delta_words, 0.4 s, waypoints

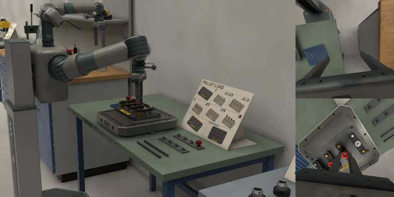R -50 552 2178, 0 100 0, -30 0 -95, 28. L -344 309 2864, 0 100 0, -47 0 88, 128. Base. Camera 703, 0 24 97, 100 0 0

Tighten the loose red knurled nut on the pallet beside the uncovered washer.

R right 1 up 1 cw 1 open 15 L right 0 tipaway 0 B500501500
